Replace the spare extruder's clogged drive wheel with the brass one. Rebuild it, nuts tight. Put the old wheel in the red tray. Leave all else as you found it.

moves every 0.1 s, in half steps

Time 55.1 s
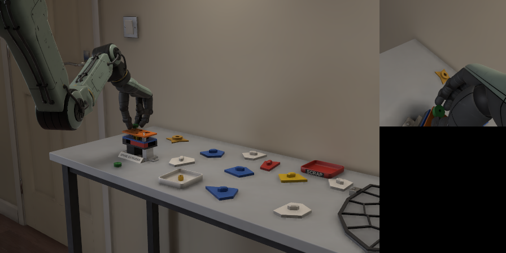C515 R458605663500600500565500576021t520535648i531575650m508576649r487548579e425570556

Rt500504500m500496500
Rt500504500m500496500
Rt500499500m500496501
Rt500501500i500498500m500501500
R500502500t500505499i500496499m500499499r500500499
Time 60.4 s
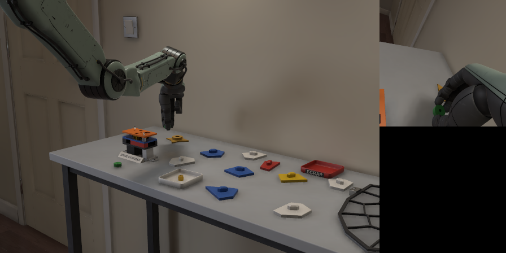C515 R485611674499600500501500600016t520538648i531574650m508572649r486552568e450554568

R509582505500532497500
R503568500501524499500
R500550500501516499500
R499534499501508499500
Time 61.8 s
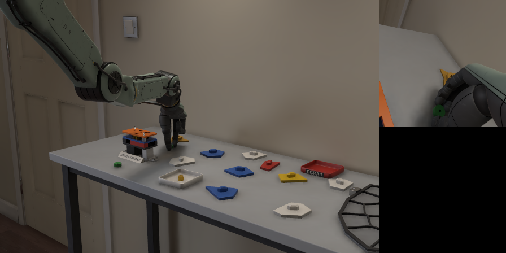C515 R486626675500600500519500598019t520536648i531575650m508573649r486552568e447555568

R499500499m500502500
R499488499t500495500i500506500m500506500r500500501
R500474500t500490500i499510500m500509500r500498505
R500458500500504500500t500489500i500511500m500512501r500499506
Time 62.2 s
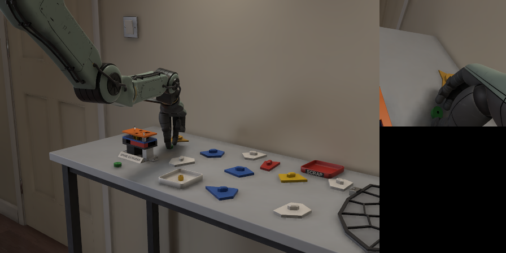C515 R486623675500600500519500598029t519532648i531581650m508579649r487552569e447556568

R499444499500510500500t500488500i500511500m500512501r500499506
R494426495500514500500t500489500i500510500m500512500r500499506
R488412489500518500500t500489500i500510500m500512500r500498505
R479412481499524501500i500507500r500498504
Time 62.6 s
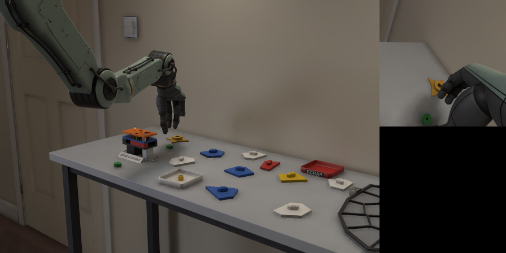C515 R485607674500600501529499596058t519518648i531595650m508595650r487549577e444559565

R470424470497528500500
R458448460497528500500
R448472450499530501500r500500501
R442490445499532501500
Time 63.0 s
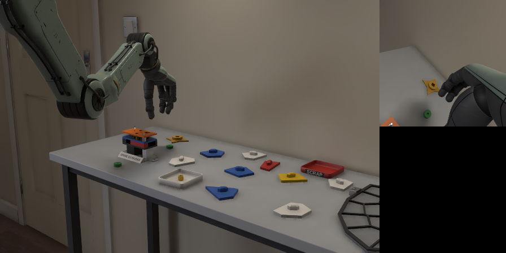C515 R476595665500600501550499587066t519514648i531598650m508599650r487548579e436565560

R440502444497532500500
R448514450497526500500
R457524461497520500500
R473534476497512500500
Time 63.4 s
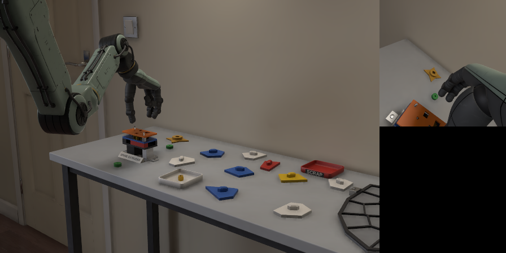C515 R465596655500600501565499576066t519513648i531598650m508599650r487548580e427572551

R488542489497506500500
R497538497
R500532500500500500500
R500526500
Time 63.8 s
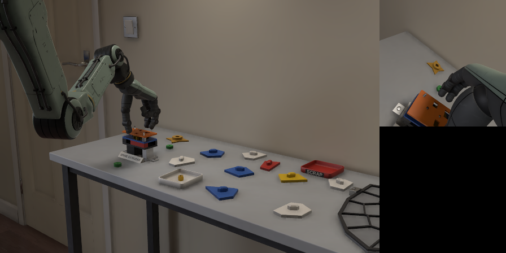C515 R463605653500600500569500573066t519513648i531598650m508599650r487548580e426574548

R499522499
R499512499
R500504500
hold
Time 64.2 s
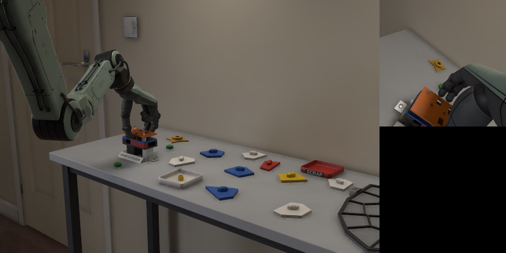C515 R462609653500600500569500573066t519513648i531598650m508599650r487548580e426574547

hold
Rt500502500i500498500m500498500
Rt500506500i500495500m500495500
hold
Rt500505500i500495500m500495500
Rt500504500i500495500m500495500
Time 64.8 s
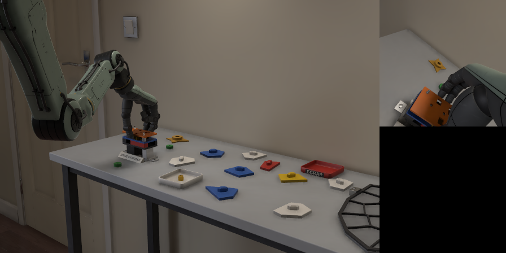C515 R462609653500600500569500573056t519519648i531593650m508594650r487548580e426574547

Ri500494500m500495500
Rt500500501i500499500m500499500
Rt500504499i500498499m500499499r500500499
Rt501509499i499497499m500497499r500500496
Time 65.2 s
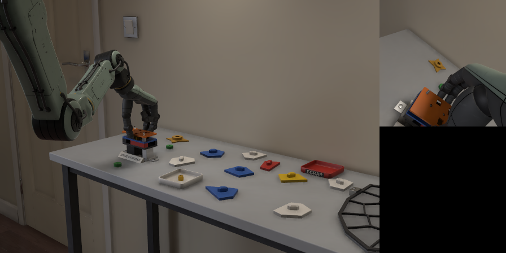C515 R463609653500600500569500573054t519519649i531591650m508592650r487548580e426574547

Rt501511498i499495499m500496499
Rt500509499r500500496
Rt500510499i500494499m500494499r500500497
Rr500500497
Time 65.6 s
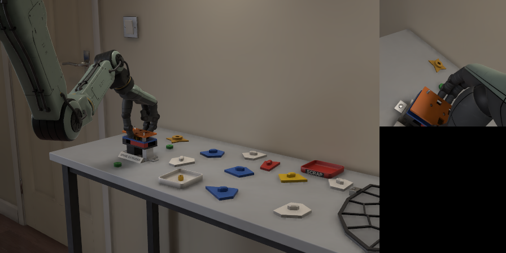C515 R462609653500600500569500573052t519521648i531591650m508592650r487548575e426574547

Rr500500497
R500498500m500495499r500501497
R500488500
R500476500r500501497
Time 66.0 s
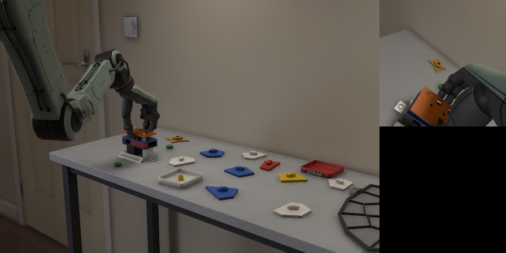C515 R463608653500600500569500573052t519520649i531591650m508591650r487549571e426574548

R500468500
R500464497
R494458489r500501498
R484458475
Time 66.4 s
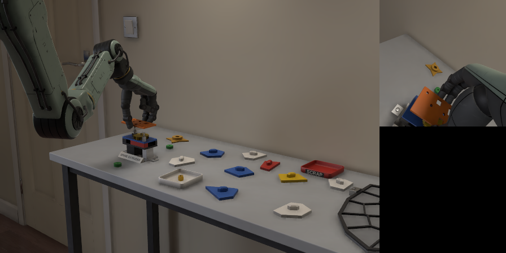C515 R462600652500600500569500573052t519520649i531591650m508591650r487550569e426574549

R467468447
R453482420
R450500409
R451514416499502501500
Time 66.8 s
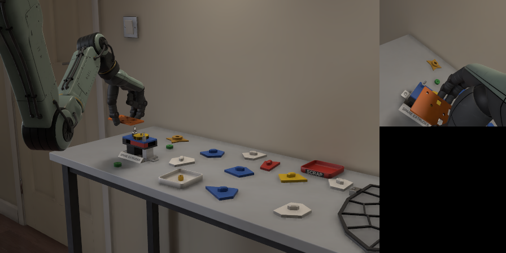C515 R452595637500600501569499573052t519520649i531591650m508591650r487551568e421579537

R467528441
R483532468
R494522489
R499508499
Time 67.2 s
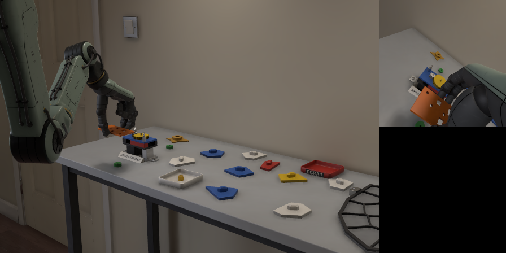C515 R447600629500600500569500572052t519520649i531591650m508591650r487551568e419582527

hold
hold
R500520497
R501542496
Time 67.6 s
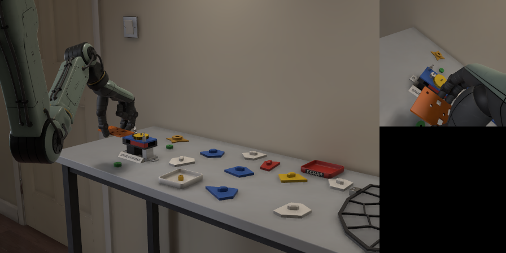C515 R447601629500600500569500572052t519520649i531591650m508591650r487551568e418582526

R503566494
R503580494
R501576496
R500562497
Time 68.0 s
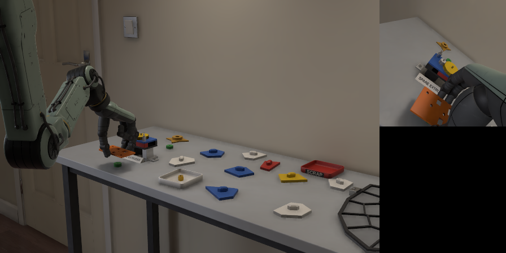C515 R448616627499600499569501572052t519520649i531591650m508591650r487551568e418583520

R500544500t502511499i499495500r500501500
R500528500
R500512500
hold
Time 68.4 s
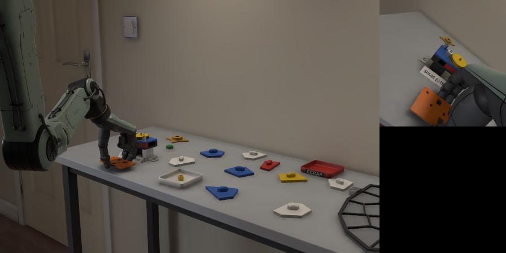C515 R448625627500600500569500572052t520520649i530591650m508591650r486552568e417583519

hold
Rt500508499i500496499m500496499
Rt500503500i500498500m500499500
Rt500499500i500501500m500501500
hold
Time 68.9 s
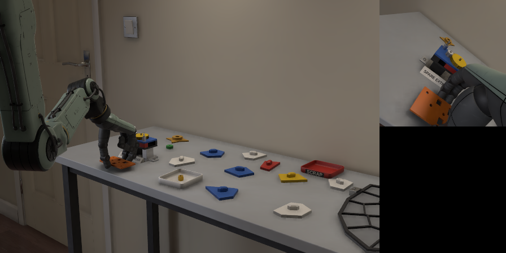C515 R448625627500600500569500572053t520519649i531592650m508592650r486552568e417583519

Rt500499500i500501500m500501500
R500498500i500501500m500501500
R500488500t500497500i500503500m500503500
R500474500t500494500i500507500m500506500r500499503
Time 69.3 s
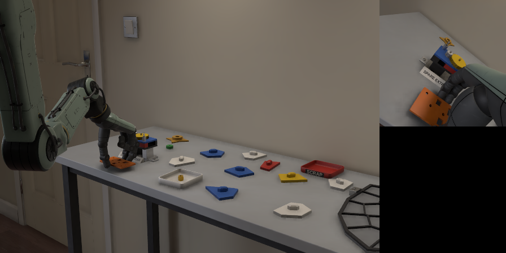C515 R448624627500600500569500572057t520518649i531594650m508594650r486552568e417583519

R500458500m500506500r500499506
R501446501r500499506
R505426507501500499500t499498500r500499507
R509414514r500499506
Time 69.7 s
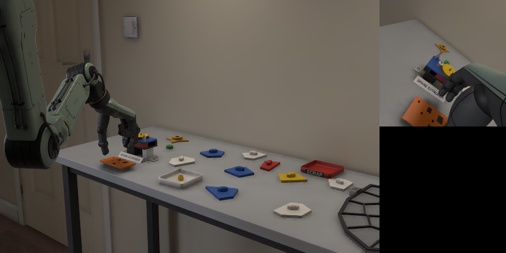C515 R448614628500600500569500572068t520513649i531599650m508599650r487550573e418583522

R517414526r500498505
R526426540499500499500
R536452556500498497500
R542478567501498499500
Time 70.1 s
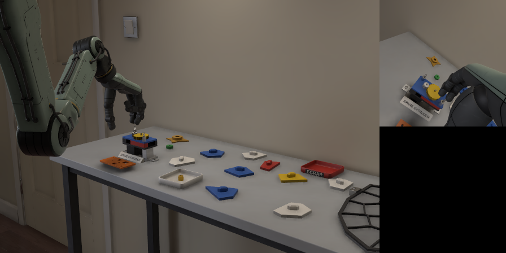C515 R454596636501600501569498573069t519512649i531600650m508599650r487548579e421579536

R545496570
R543508568503500497500
R533520551
R517526526
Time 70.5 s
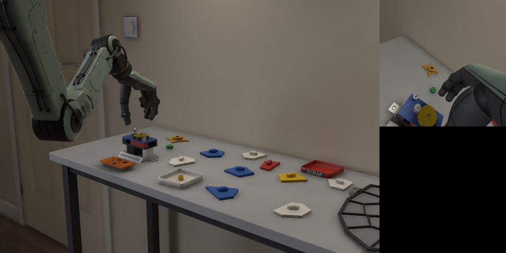C515 R463596649502600501569498573069t519512649i531600650m508599650r487548579e426574547

R506518508503500500500
R501506501
hold
hold
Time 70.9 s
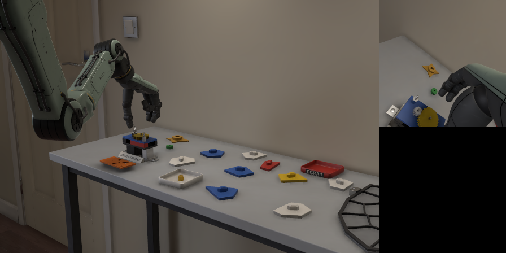C515 R464599652502600502569497573069t519512649i531600650m508599650r487548579e426574547

R500508500t500503500i500497500m500496500
R500516500t500505500i500495500
R500522497i500496500
R500526497t500504500m500498500
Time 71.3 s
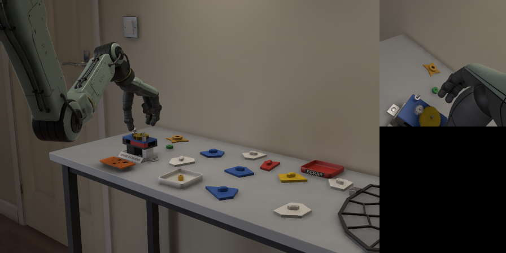C515 R464602651502600502569497573061t519516649i531596650m508596650r487548579e426575546

R500524500t501511499i500495499m500494499r500501498
R500520500t500501500i500499500m500499500r500500501
R500518500i500501500m500501500r500500501
R500518500
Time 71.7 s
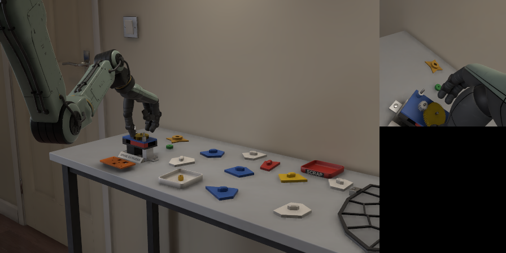C515 R464607651502600502569497573055t520520649i531594650m508594650r487548580e425575545

R500516500i500501500
R500514500t500499500
R500508500
hold
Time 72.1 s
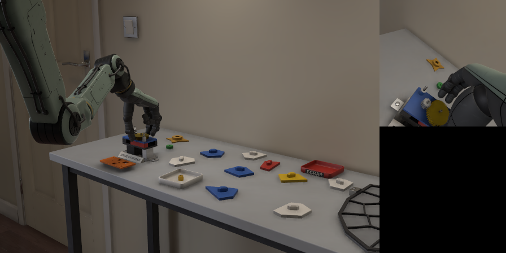C515 R464610652502600502569497573058t519518649i531595650m508595650r487548580e425576544

hold
Rt500504500i500497500m500497500
Rt500505500i500495500m500495500
Rt500505500i500495500
Rt500504500i500495500m500495500
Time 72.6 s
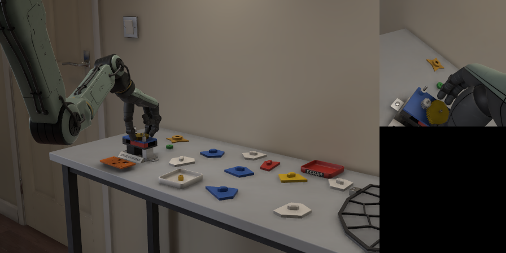C515 R464610652502600502569497573049t520522649i531590650m508590650r487548580e425576544

Rt500504500i500495500m500495500
Rt500504500i500495500m500495500
Rt500499500i500495500m500495500
Rt500499500i500499500m500495500
Rt500505499i500499500m500499500r500500499
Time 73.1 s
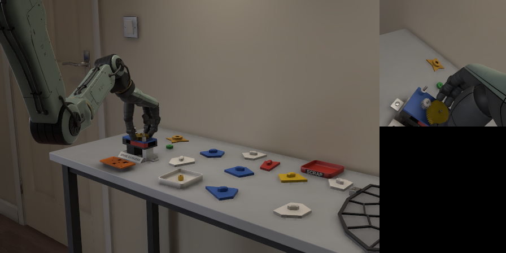C515 R464610652502600503569497573043t519522649i531585650m508584650r487548580e425576544

Rt501510498i500498499m500499499r500500497
Rt501513498i499495499m500498499r500500496
hold
Ri499494499m499495499r500500496
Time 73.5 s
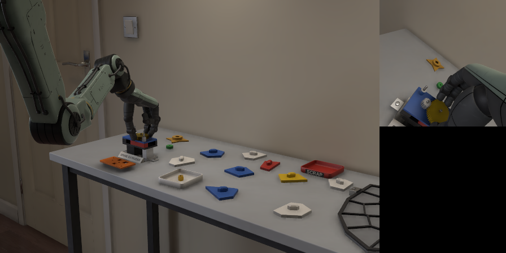C515 R464610651502600502569497573041t520526648i531586650m508585650r487548576e425576544

hold
Rr500500497
R500490500m500496499r500501497
R500480500
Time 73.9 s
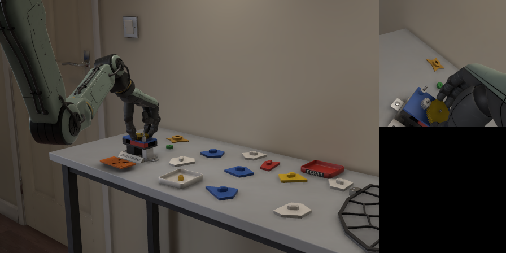C515 R464610651502600502569497573041t520525649i531586650m508584650r487549572e425576544

R500476500r500501497
R500472500
R500464500r500501497
R503454505
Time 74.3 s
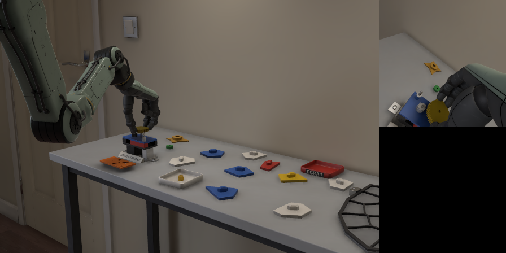C515 R464603651502600503569496573041t520525649i531586650m508584650r487550569e426575546

R514456518
R530466532r500501499
R548478554
R559490569
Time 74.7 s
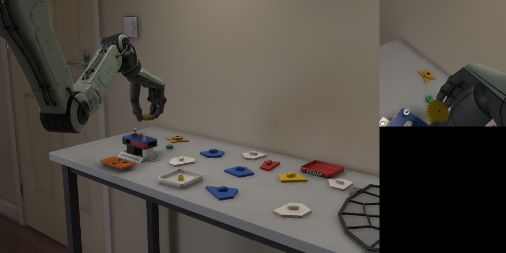C515 R469596657502600502569497573041t520525649i531586650m508584650r487551568e430570555

R564504573
R559516569
R547536553501502499500
R533554535
